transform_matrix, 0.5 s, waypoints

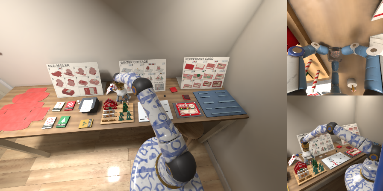R 599 277 12, 0 0 -100, 68 -73 -1, 33, tips 0 -25 132, 21 12 132, -21 12 132. Base. Head -5 49. Camera 18 145 726, 65 -6 -76, -9 -100 0
matrix: 0.729 0.685 -0.004 0.599 0.685 -0.729 0.003 0.277 -0.001 -0.005 -1.000 0.012; gripper: 0.033; thumb: 0.000 -0.025 0.132; index: 0.021 0.012 0.132; middle: -0.021 0.012 0.132
base: 0.000 0.000 0.000
head: -0.086 0.858

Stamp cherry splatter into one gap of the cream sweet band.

matrix: 0.765 0.644 -0.005 0.598 0.644 -0.765 0.005 0.258 -0.001 -0.007 -1.000 0.087; gripper: 0.018; thumb: 0.000 -0.018 0.129; index: 0.011 0.007 0.126; middle: -0.011 0.007 0.126
